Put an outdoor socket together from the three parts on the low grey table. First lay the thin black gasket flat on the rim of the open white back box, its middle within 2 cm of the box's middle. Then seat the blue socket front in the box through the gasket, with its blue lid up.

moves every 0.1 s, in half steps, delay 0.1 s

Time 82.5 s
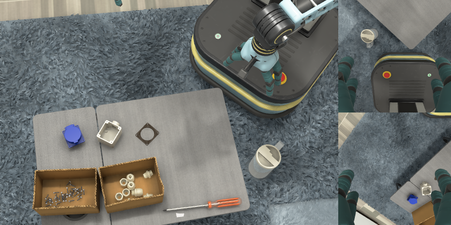C568 R467757438500600500580500439112t519434631i519566631m481566631r481434631e493684507 L562771384500600500421500561112t519566631i519434631m481434631r481566631e627707424

R502500500 L502502500
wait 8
R502502498t500501500i500499500m500499500r500501500 L500500498500500502500
R509500480t500512500i500488500m500488500r500512500 L500488486498498506500
R517498460 L499474472494494512500
R526496437500502500500t500511500i500489500m500489500r500511500 L499460456493490518500
R532492421t500511499i500490499m500490499r500510499 L498450444489486524500
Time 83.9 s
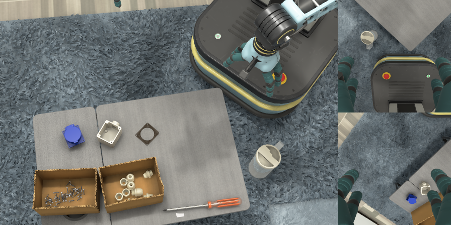C568 R468757435500600500579500439098t519444632i519557632m481557632r481443632e493685505 L562769382497600499420498560112t519566631i519434631m481434631r481566631e627707424

R537492409t500511498i500490500m500490500r500510500 L496442434487484528500
R541490401500502502500t500511492i500489495m500489495r500511495 L496436430483482531500
R543490397t500515484i500488488m500488488r500512488 L496434426481482533500
R545490393498504502500t500514484i500484483m500484483r500516483 L496432424479482533500
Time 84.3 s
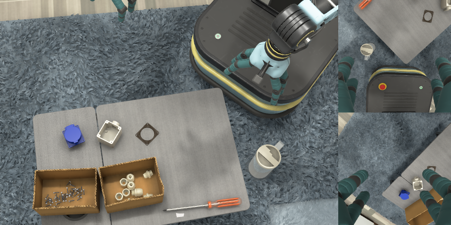C568 R474756421500600501579500438073t519457629i519546631m481546631r481454631e494689493 L561759372482598491416490553112t519566631i519434631m481434631r481566631e630707425

R545490393t500505499i500494499m500494499r500506499 L496430422479482533500
R545490393498504500500t500506499i500486495m500486495r500514495 L494430424479482533500e508502492
R543490395t500500499i500498497m500498497r500502497 L496430424477482531500e506502490
R543490395t500507494i500491494m500491494r500509494 L496432424477480531500e504502490
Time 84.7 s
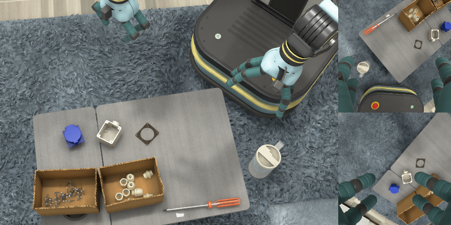C568 R482754400500600500577500437044t519470619i519530621m481530621r481470621e499692472 L559745357464590475413477545112t519566631i519434631m481434631r481566631e632707424

R543490395500502502500t500511492i500485492m500485492r500515492 L494432426475480531500
R543488395t500499499i500503499m500503499r500497499 L494432426475482529500
R541490401498504502500t500503497i500496496m500496496r500504496 L494436430475482527500
R539490409t500501497i500500494m500500494r500500494 L494440436477484525500
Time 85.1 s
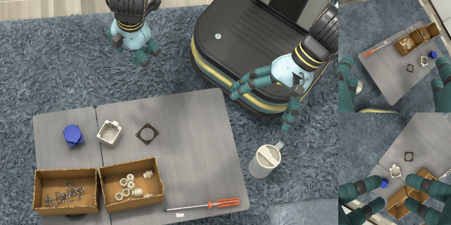C568 R488752384500600501577500436027t519477612i519521615m481521615r481479615e503689458 L558734345454580461413469539112t519566631i519434631m481434631r481566631e632707423

R534492421t500497500i500504498m500504498r500496498 L494450446481486521500
R526494435 L497458456484490516500
R517496460 L499474472
L500488486494496504500
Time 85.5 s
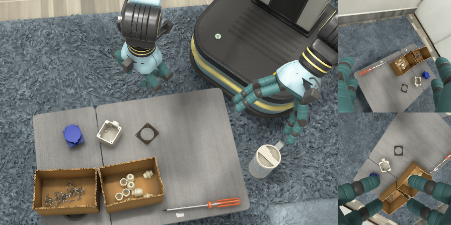C568 R494751369500600501576500435036t519474612i519525612m481525612r481475612e509683443 L557725334448568448414463536112t519566631i519434631m481434631r481566631e631707422

Ri500502500m500502500
Rr500499500 L500500502
hold
hold
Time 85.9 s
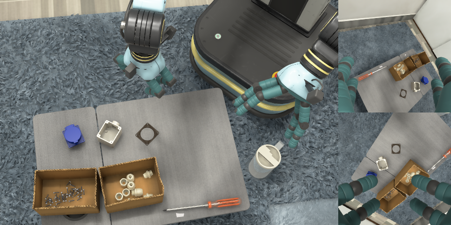C568 R495750367500600500576500435041t519472613i519529613m481529613r481472613e510682441 L557723332448566446415462535112t519566631i519434631m481434631r481566631e630707421

R502502500
hold
L500504502
hold
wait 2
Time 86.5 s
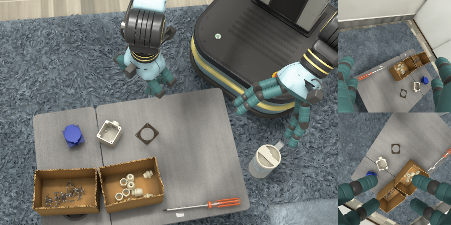C568 R495751367500600500576500435041t519472613i519529613m481529613r481471613e510682441 L557723333448566446415462535112t519566631i519434631m481434631r481566631e630707422

L502500502
hold
R500500502
Re496510500 Le498512492
R500500500e494516502 L500500502e496520490
R500500500e492524502 Le494528488
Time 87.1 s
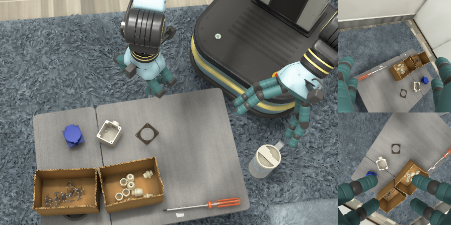C568 R495751367500600500576500435041t519472613i519529613m481529613r481471613e510683441 L557723333448566446415462535112t519566631i519434631m481434631r481566631e630709421

Re490526504 Le490530488
Re488530504 Le488534488
Re488532504 Le486538486
Re488534502 L500500500e484542484
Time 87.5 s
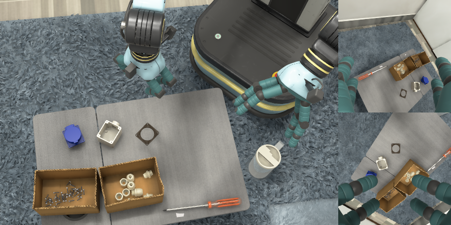C568 R495750367499600500576500435041t519472613i519529613m481529613r481471613e508689442 L557723333448566446414462535112t519566631i519434631m481434631r481566631e629714420

Re488538500 Le481544483
Re488538500 Le479548481
Re488540498 Le477550479
Re488540496 Le475550477
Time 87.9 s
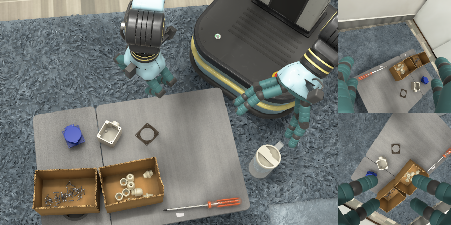C568 R495750367500600500576500435041t519472613i519529613m481529613r481471613e506696443 L557723333448566446415462535112t519566631i519434631m481434631r481566631e626722417

Re490540496 Le473550475
Re490538494 Le473548473
Re490536494 Le473548471
Re492536492 Le471546471
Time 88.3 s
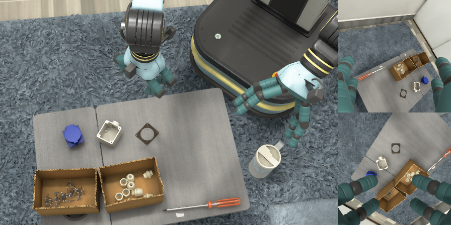C568 R495750367500600500576500435041t519472613i519529613m481529613r481471613e505703443 L557723333448566446414462535112t519566631i519434631m481434631r481566631e623731414

Re492534492 Le469544469
Re492534490 Le469542469
Re492532490 Le469542467
Re494532488 Le469540465
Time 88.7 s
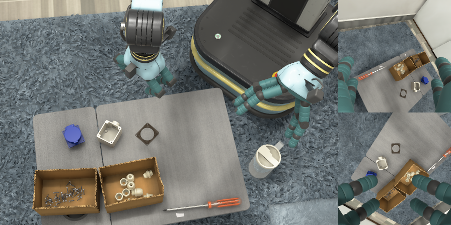C568 R495750367500600500576500435041t519472613i519529613m481529613r481471613e504708442 L557723333448566446415462535112t519566631i519434631m481434631r481566631e619736411

Re494530488 Le467538465
Re494530488 Le467536465
Re494528488 Le467536463
Re494528488 Le467534463
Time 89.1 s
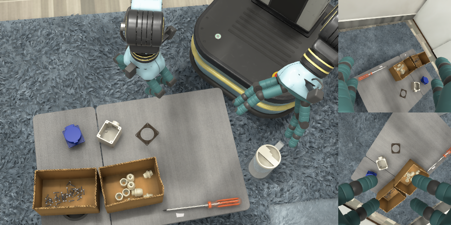C568 R495750367500600500576500435041t519472613i519529613m481529613r481471613e502716441 L557723333448566446415462535112t519566631i519434631m481434631r481566631e614745404

Re496522488 L500502502e471526467
Re498516490 Le477520473
R500502502e498510492 L500502502e481512479
R502504502e498506492 Le486508484
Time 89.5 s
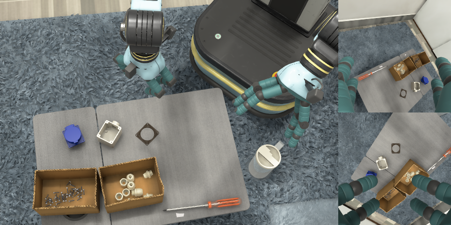C568 R495750367500600500576500435041t519472613i519529613m481529613r481471613e502719440 L557723333448566446414462535112t519566631i519434631m481434631r481566631e610749401

Re500504494
hold
hold
hold
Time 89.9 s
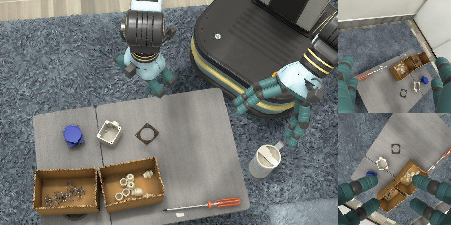C568 R495750367500600500576500435041t519472613i519529613m481529613r481471613e502721439 L557723333448566446414462535112t519566631i519434631m481434631r481566631e609750399

hold
R500506502 L502506500
R500512502e498504496 L502512500e496508494
R500520502e498514496 L502522502e494518494
R500530500e500524496 L500532502e494528492
R500540500e500534496 L500540502e494536492
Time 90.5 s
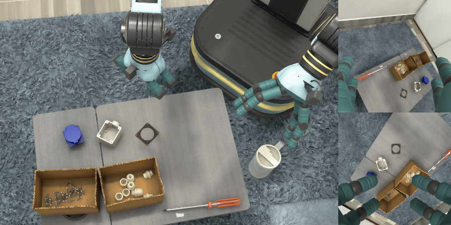C568 R495753367500600500576500435041t519472613i519529613m481529613r481471613e501724439 L557726333448566446415462535112t519566631i519434631m481434631r481566631e609753399

R500548500e500542496 L500548502e496544494
R502556502e500548498 L500556502e496550498
R502564502e500552500 L500564500e500554502
R500564502e500552500 L502564500e500552502
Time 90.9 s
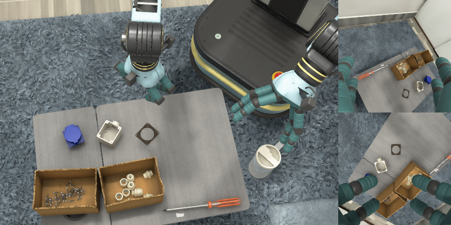C568 R495762367500600500576500435041t519472613i519529613m481529613r481471613e501732439 L557735333448566446415462535112t519566631i519434631m481434631r481566631e610762400

R500560502e500550498 L502560502e500550498
R500554500e500548496 L502554502e496548496
R502552500e500548496 L500552502e496548494
R500554500e500548496 L500554500e496548494
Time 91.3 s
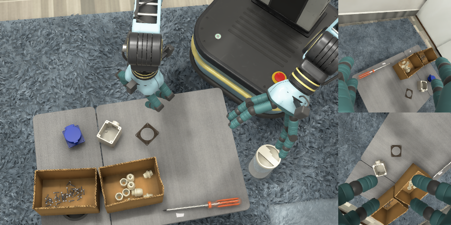C568 R495771367500600500576500435041t519472613i519529613m481529613r481471613e502739440 L557743333448566446415462535112t519566631i519434631m481434631r481566631e610769400

R500552502e500546496 L500552500e494548494
R500550502e500546496 L500550502e494546492
R502552502e500546498 L500552502e494548494
R502552502e500546496 L500552502e496548494
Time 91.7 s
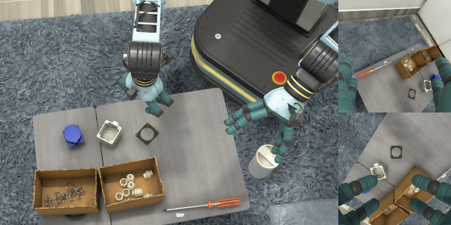C568 R495780367500600500576500435041t519472613i519529613m481529613r481471613e502748440 L557752333448566446415462535112t519566631i519434631m481434631r481566631e610778400

R500552502e500546496 L502552500e494548494
R500550500e500546496 L502550500e494548492
R500554500e500546496 L502554500e494550494
R500552500e500548496 L500554502e494550494
